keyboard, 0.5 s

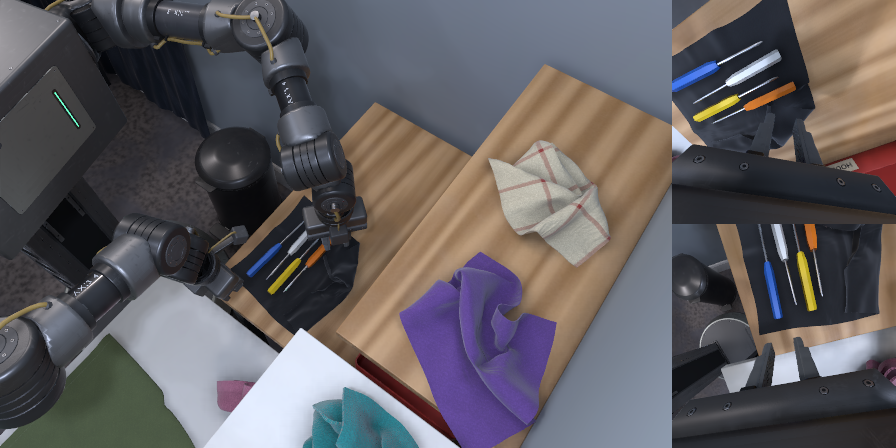R -230 970 396, 16 97 20, 76 1 -65, 28. L -27 976 477, 0 100 0, 98 0 21, 27. Base. Camera 1842, -2 88 47, 100 3 0

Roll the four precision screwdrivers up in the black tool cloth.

L> a6 f24 s21 q7 l1 x3
